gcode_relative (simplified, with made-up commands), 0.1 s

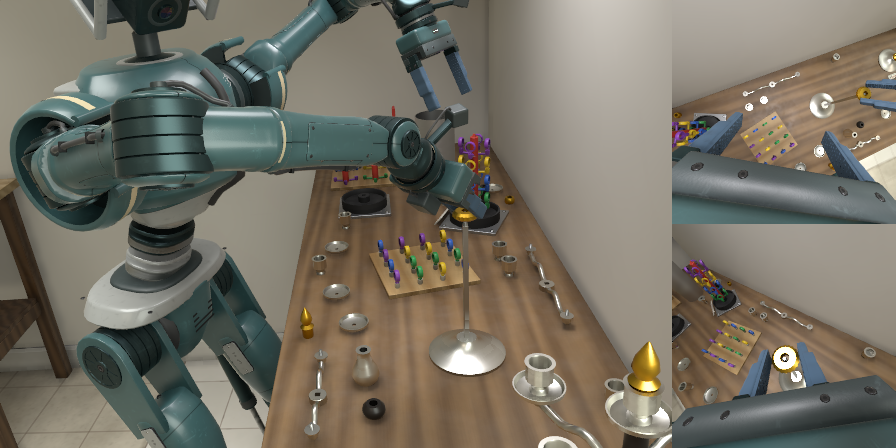R 509 39 1065, 30 67 -68, 91 -41 0, 37. L 437 261 1175, 41 -10 -91, -25 -97 0, 110. Base. Camera 686 -805 1439, -38 83 -41, 92 38 -10

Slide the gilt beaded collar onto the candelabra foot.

T1 G91 G1 X0.2 Y0.0 Z-6.9 A0.0 B0.0 C0.0 S0.0
